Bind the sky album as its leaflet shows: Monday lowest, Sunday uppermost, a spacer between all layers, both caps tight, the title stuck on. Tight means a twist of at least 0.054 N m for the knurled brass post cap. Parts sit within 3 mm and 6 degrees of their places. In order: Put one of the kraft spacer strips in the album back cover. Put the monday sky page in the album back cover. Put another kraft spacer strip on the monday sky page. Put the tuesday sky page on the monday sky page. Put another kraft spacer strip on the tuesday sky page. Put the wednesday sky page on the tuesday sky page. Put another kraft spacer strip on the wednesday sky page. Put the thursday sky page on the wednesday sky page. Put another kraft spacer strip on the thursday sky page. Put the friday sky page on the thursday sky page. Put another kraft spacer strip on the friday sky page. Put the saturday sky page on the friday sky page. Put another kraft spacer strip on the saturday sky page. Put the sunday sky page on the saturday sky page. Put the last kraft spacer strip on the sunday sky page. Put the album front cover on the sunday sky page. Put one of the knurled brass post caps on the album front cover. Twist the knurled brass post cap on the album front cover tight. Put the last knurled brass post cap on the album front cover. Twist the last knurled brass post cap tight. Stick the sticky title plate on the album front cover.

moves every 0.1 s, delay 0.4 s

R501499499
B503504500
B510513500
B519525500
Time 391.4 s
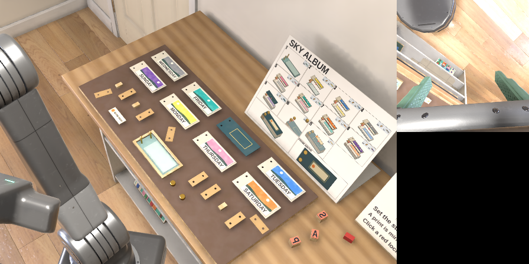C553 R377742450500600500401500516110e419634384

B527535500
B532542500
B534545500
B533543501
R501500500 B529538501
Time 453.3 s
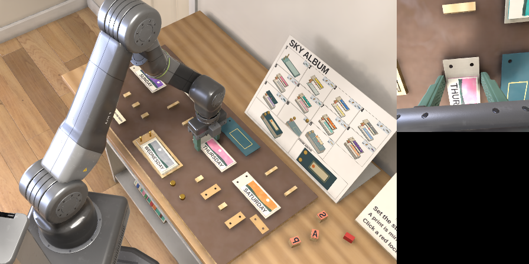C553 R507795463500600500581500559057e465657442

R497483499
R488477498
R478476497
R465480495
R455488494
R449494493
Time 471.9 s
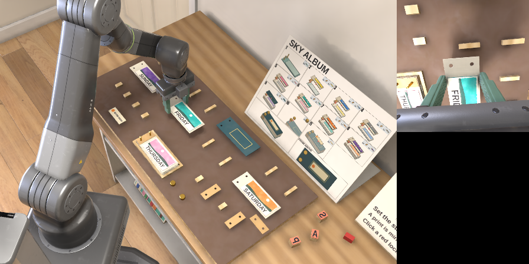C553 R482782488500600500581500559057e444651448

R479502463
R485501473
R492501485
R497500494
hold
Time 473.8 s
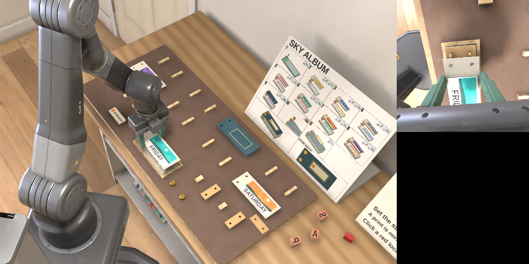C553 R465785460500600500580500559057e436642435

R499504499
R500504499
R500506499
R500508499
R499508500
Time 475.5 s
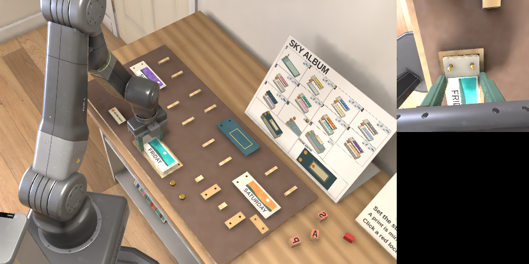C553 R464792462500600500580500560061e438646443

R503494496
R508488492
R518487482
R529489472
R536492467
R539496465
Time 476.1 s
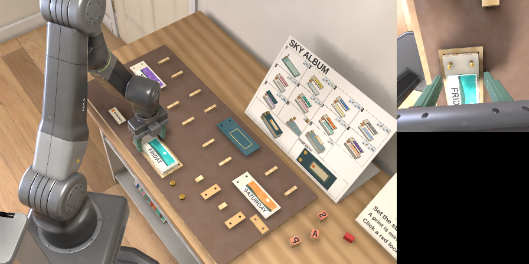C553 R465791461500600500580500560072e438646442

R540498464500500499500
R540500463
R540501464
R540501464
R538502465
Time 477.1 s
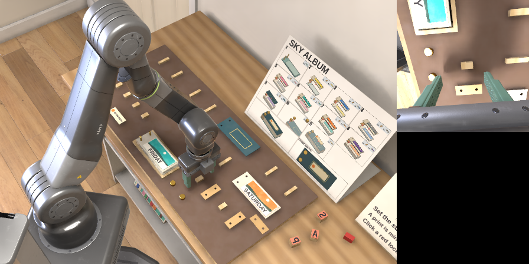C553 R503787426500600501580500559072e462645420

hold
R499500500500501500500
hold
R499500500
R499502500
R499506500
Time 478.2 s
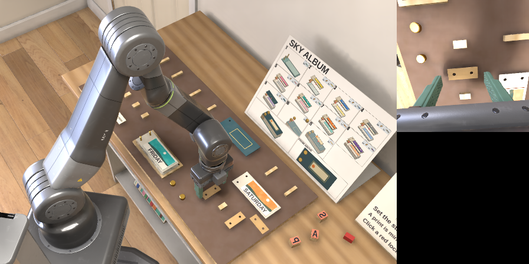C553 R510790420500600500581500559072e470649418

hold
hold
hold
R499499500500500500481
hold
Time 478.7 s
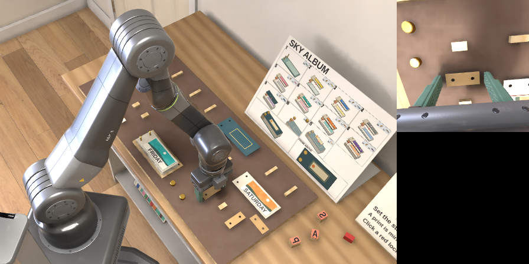C553 R509795420500600500581500559072e473651419

hold
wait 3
R499495500
R499488500500500499494
R494481504
R486476512500500500500
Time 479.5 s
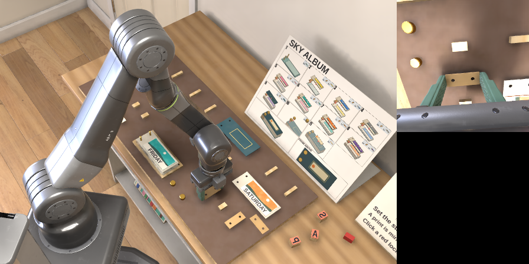C553 R509795420500600500581500559058e473651419

R477477521
R468483528
R463490533
R461495535
R460499536
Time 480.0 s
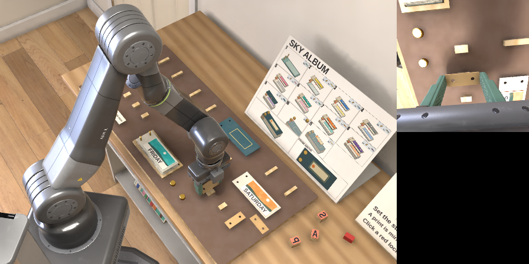C553 R506786424501600500581499559057e462644418

R460500536
R460501536
R461502536
R462502534
R463503533
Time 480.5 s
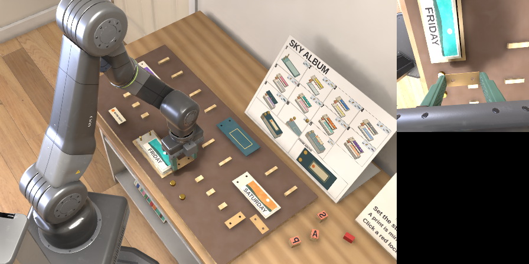C553 R486782442501600500581500559057e447641426

R469503528
R478502520
R488500511
R495500504
hold
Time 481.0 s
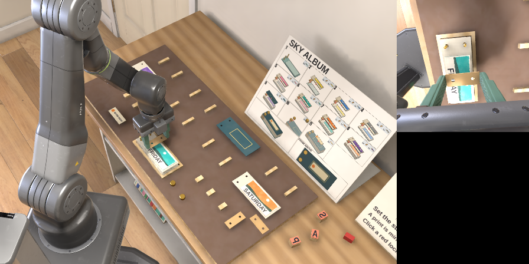C553 R466784461501600500581500559057e435641435

hold
hold
R497501503
R495503506500501500500
R496504505
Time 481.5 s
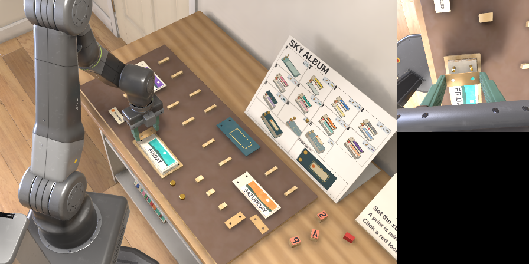C553 R461784465500600500581500559057e433642436

R498505502
R499504500
R499504500
R499504499
R500505499
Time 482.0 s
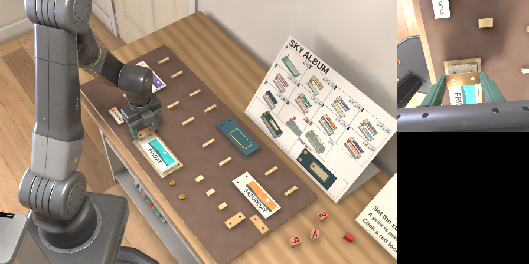C553 R460786467500600500581500558057e433643439

R500507499
R500510499
R499508499
R499505500500500500515
hold
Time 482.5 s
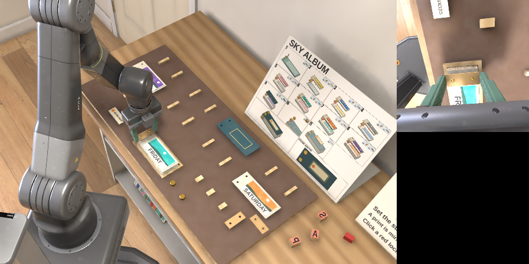C553 R460788467500600500581500558057e433644441

hold
R500500499
hold
hold
hold
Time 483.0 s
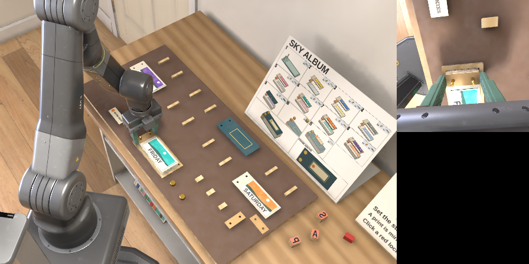C553 R459791467500600500581500558072e434646445

hold
R502493498
R506486496
R517483490
R528484484
R537488479
R542492477
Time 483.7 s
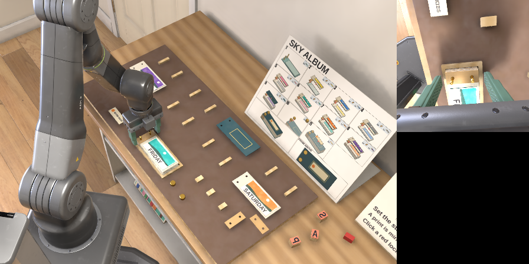C553 R460790467500600500581500558072e434646444

R544496476
R544498476
R544499476
R544500476
R544501476500499499500
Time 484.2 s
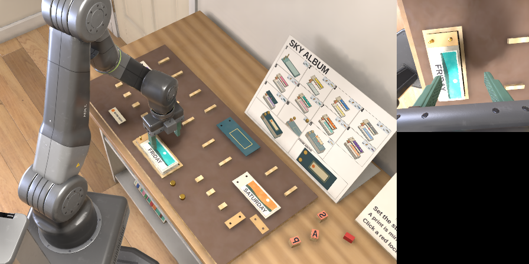C553 R481783456500600500581500558072e445642432

R543502476
R544502476
R544503476
R543504476
R542504476
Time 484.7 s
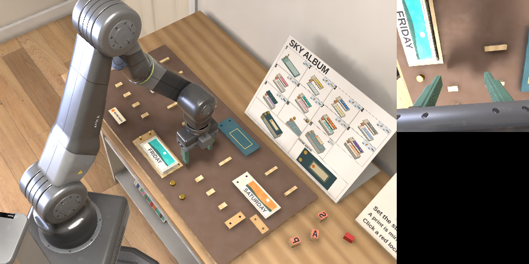C553 R502783444500600501581500559072e457645427

R541505478
R537506480
R527506485
R516505490
R507502496
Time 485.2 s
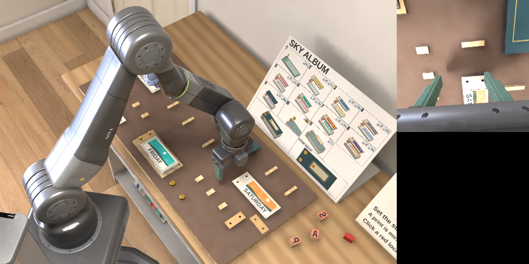C553 R528786430500600501581500559072e475652420

hold
hold
hold
hold
R499503499
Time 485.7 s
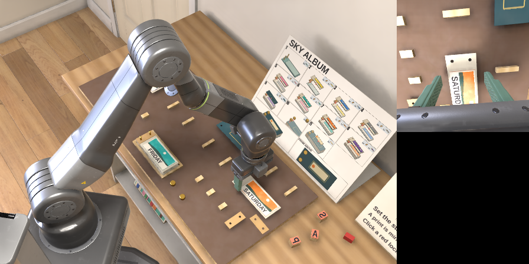C553 R537788425500600500581500559072e481656418

R498507499
R498511499
R498512500
R499511500
R499508500
hold
R499500499
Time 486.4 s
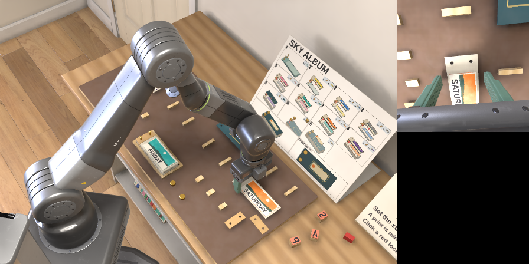C553 R537792425500600500581500559072e482657419

hold
hold
R499499500500500500481
hold
hold
hold
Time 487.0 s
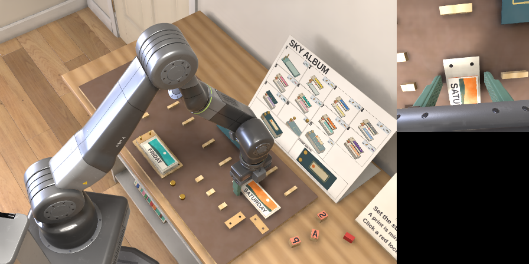C553 R537795425500600500581500559072e484660419

R499498500
R498492500
R496484501500500500494
R487478505
R476476510
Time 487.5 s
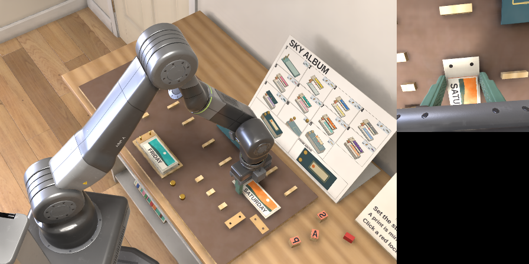C553 R537795425500600500581500559057e484659419

R465480516
R457486520
R453492522
R451496522
R451498522
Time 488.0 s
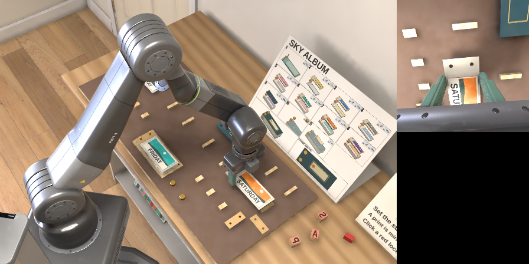C553 R530785428500600500581500559057e476653419

R451499522
R451500522
R452501522
R452501522
R452501522
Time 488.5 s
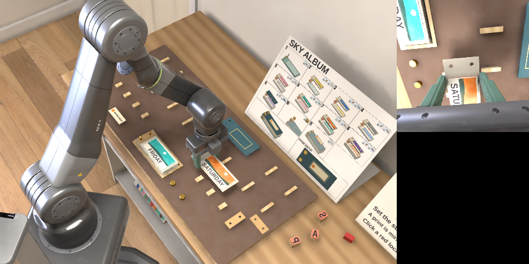C553 R504782440501600500581500559057e460645424

R453502521
R457502519
R468501515
R479501510
R490500504
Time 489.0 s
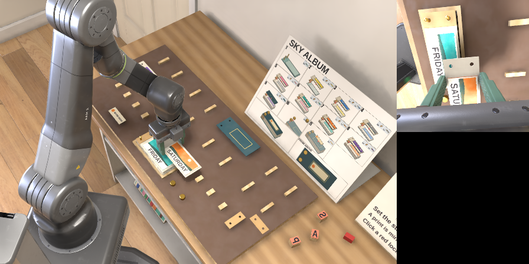C553 R478783453501600500581500559057e445642430

R497500501
hold
hold
R496501504
R493502508
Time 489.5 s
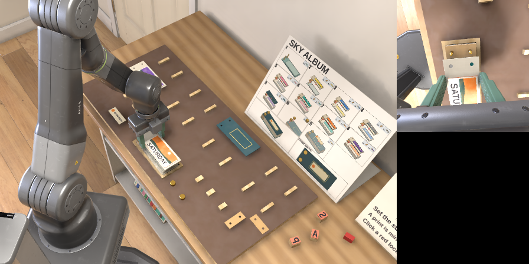C553 R466784458500600500581500559057e436641434

R494504508
R496505505
R498505502
R499504500
R500503499
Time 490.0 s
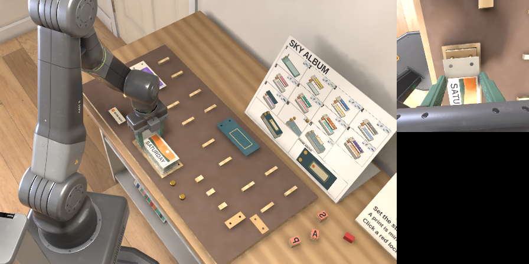C553 R464785461500600500581500559057e435642436

R500504499
R500507499
R499510499
R499508499
R500504499500500500515
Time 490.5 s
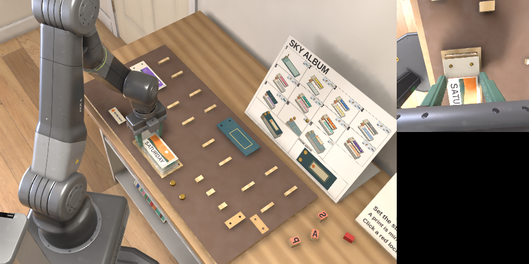C553 R463788462500600500581500559057e436643439

R500502499
hold
hold
hold
hold
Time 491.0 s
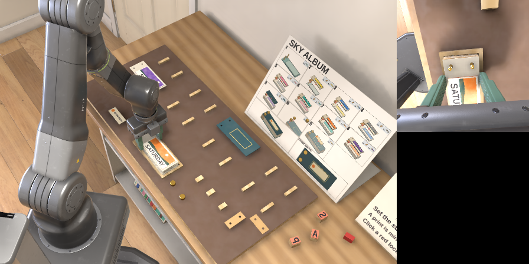C553 R463791462500600500581500559057e438646442

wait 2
R502494497
R506488493
R516486483
R525488473
R531491467
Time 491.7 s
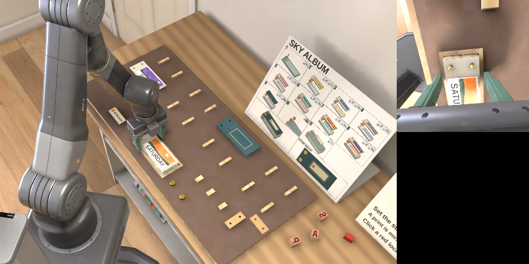C553 R464791462500600500581500559072e438645441

R534494465
R535496464
R535498464
R535499464
R535500463
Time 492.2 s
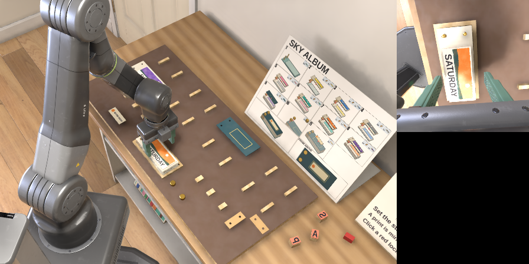C553 R475785449500600501581500559072e445641430

R535501463
R535501464
R535501464
R535502464
R535503464
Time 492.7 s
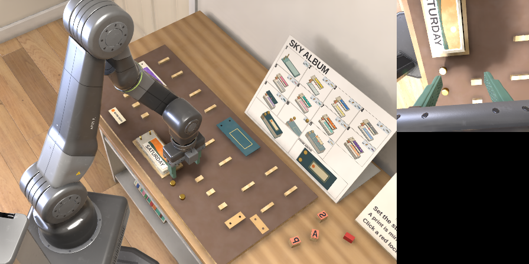C553 R493785432499600501581500559072e455642421

R535503464
R533504466
R530505469
R522504477
R514503486
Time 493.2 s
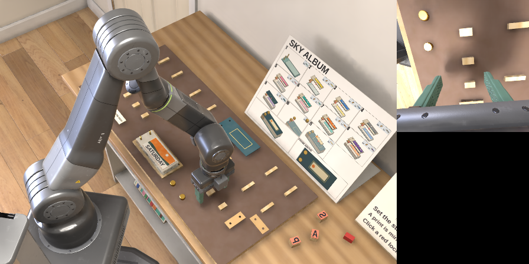C553 R514786410499600501581500559072e471646409

R506502494
hold
hold
R499499500
hold
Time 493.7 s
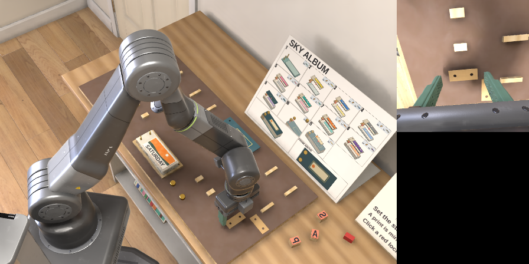C553 R526788397500600500581500559072e478650403

hold
R499503500
R499507500
R498511500
R498512500
R499511500
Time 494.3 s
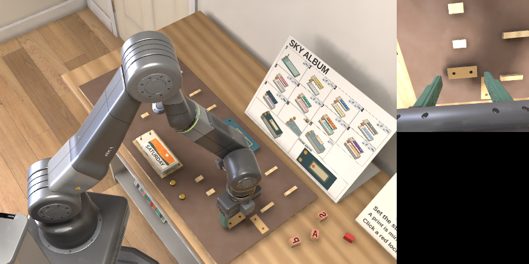C553 R526789397500600500581500559072e479651403

R500507500
R499503500
hold
R499500500
hold
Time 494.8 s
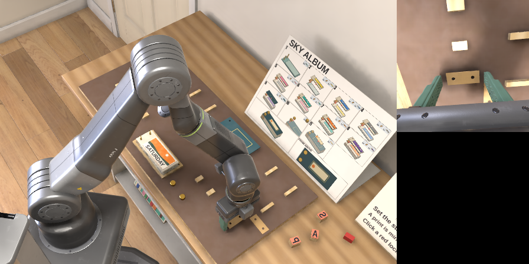C553 R526794397500600500581500559072e483654404

R499499500500500500481
R499499500
hold
hold
hold
hold
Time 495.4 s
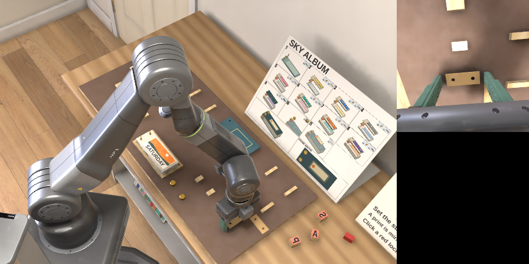C553 R526795397500600500581500559072e483654404

R499498501
R499491501500500499494
R496483503
R488478511500500500500
R480477521
R471482530
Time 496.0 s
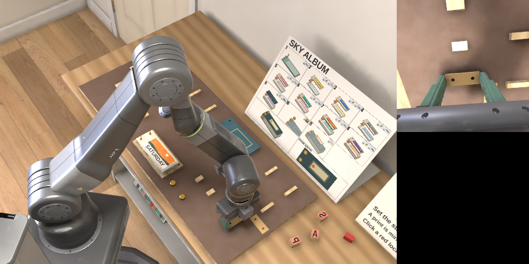C553 R526794397500600500581500559058e482653404

R465487536
R462492539
R461495539
R461498539
R462499539
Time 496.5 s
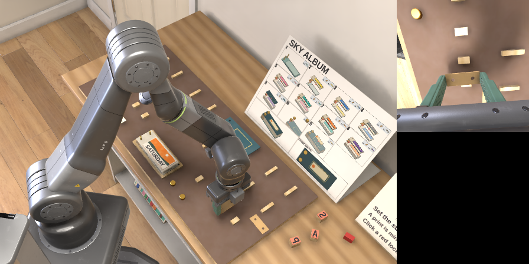C553 R518784406500600500581500559057e471646407

R462500539
R462500539
R461501539
R461502539
R461502539
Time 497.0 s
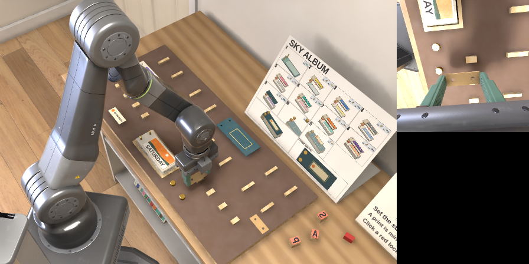C553 R498782427501600499581500559057e456641418

R462502539
R463502538
R466502535
R474501527
R483501518
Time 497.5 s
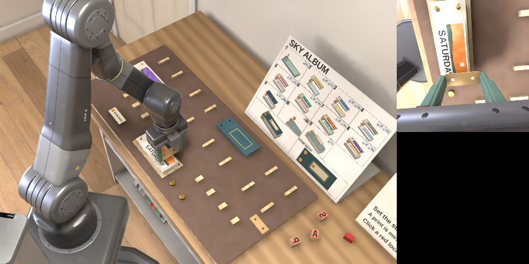C553 R475783450501600500581500559057e440640430

R492500509
hold
hold
hold
R498502502
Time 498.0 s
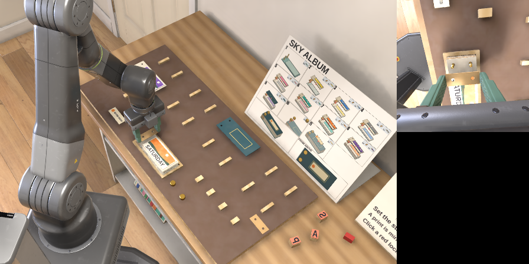C553 R461784465501600500581500559057e433642436

R496503504
R496505504
R497505502
R498505501
R499504500
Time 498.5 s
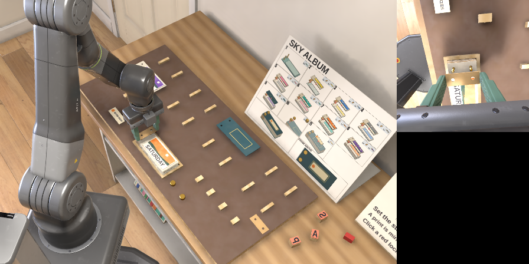C553 R461784465500600500581500559057e433642437

R500504499
R500505499
R500506499
R499507499
R499506499
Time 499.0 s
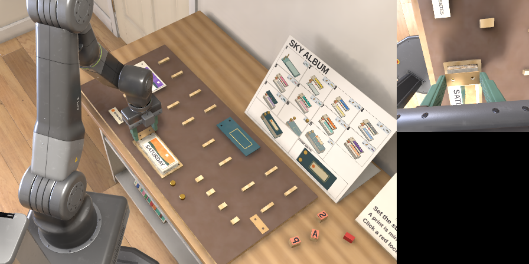C553 R460787467500600500581500559057e433644440

R500504499500500500515
R500502499
hold
hold
hold
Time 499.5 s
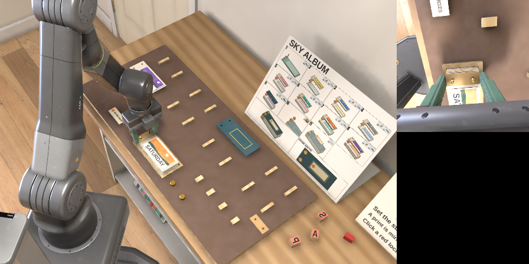C553 R460790467500600500581500559057e434646444

hold
hold
hold
R499493502
R499487507
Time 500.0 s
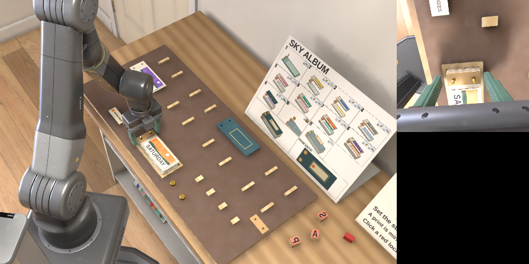C553 R460791467500600500581500559072e434646444

R497484519
R496485531
R495488541
R494493547
R494496549
R494499549
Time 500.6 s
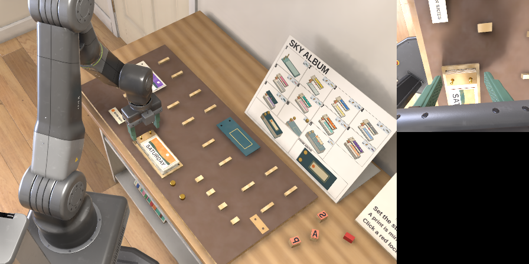C553 R459786473500600500581500559072e431644442

R494500548
R494501548
R494501548
R494502548
R494504548
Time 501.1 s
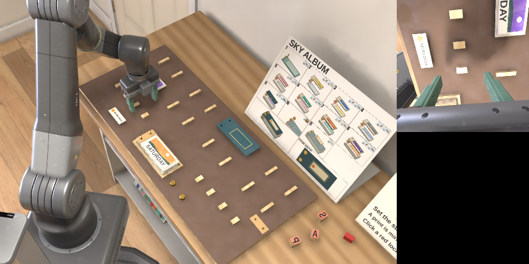C553 R456783499500600500581500559072e429651452

R494505548
R494506546
R495506541
R497506530
R498505518
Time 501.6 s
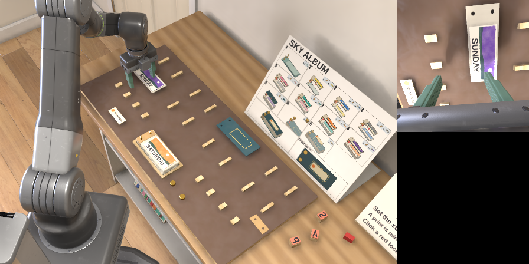C553 R453785525500600499581500559072e427662466

R499503508
hold
hold
hold
hold
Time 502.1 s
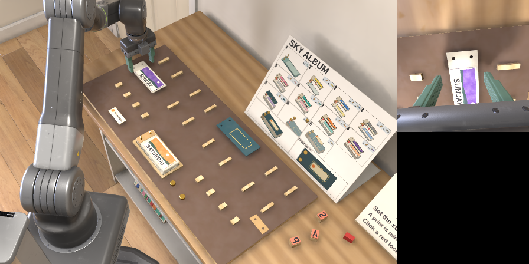C553 R451788542500600500581500559072e426672474

hold
R500498499
hold
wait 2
R500503499
R499507499
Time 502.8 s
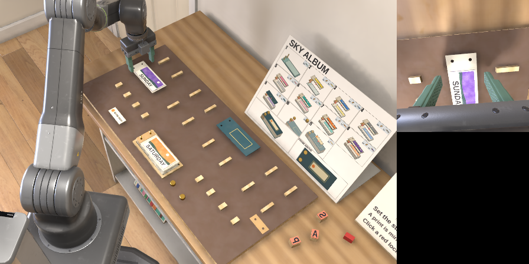C553 R451788542500600500581500559072e426671474

R499511499
R500512499
R500511499
R500508499
hold
hold
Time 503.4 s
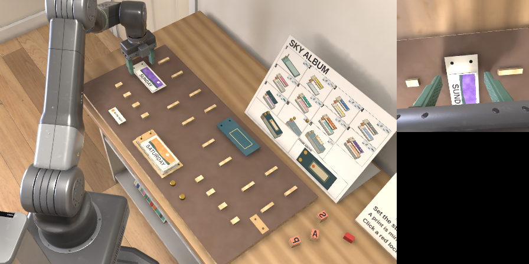C553 R451792542500600500581500559072e426673475

hold
R500499499500500500481
hold
hold
hold
hold
